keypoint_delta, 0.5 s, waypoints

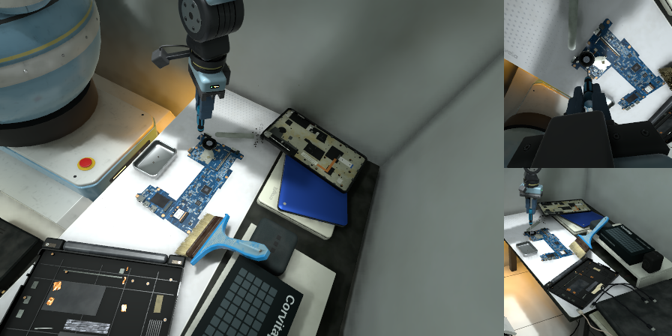R -36 451 449, -4 100 -2, 40 0 -92, 17. Camera 595, 14 82 55, 99 -17 0

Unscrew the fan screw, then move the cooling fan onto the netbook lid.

R498500488530499492474499530
